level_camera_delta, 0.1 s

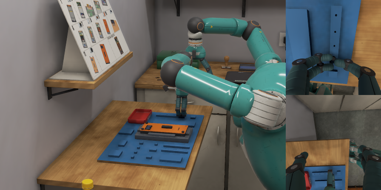R 217 572 2025, 0 100 1, 97 1 -24, 126, tips 0 -75 146, 12 74 147, -12 74 147. L 149 684 1851, -2 100 -6, 25 6 97, 2, tips 0 11 129, 12 -10 131, -12 -6 129. Base. Camera 1602, -1 30 95, 100 2 0

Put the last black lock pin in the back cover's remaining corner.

R500500500t500500500i500500500m500500500 L500500500500500500498t500497498i500504498m500500500 B500500500
